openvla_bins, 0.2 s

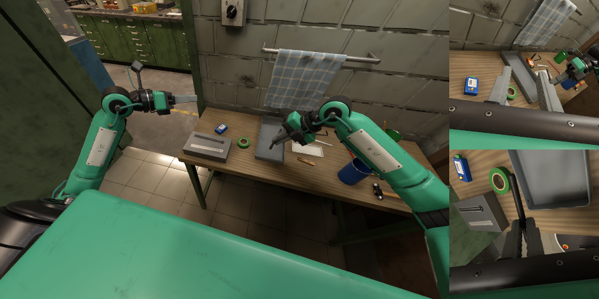R 201 -35 581, -53 36 77, 74 64 20, 7. L -114 -175 507, 86 -21 46, 51 35 -79, 36. Base. Camera 1359, 0 -62 -78

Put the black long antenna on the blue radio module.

104 114 132 176 94 85 0 159 126 121 106 132 148 83 128 128 128
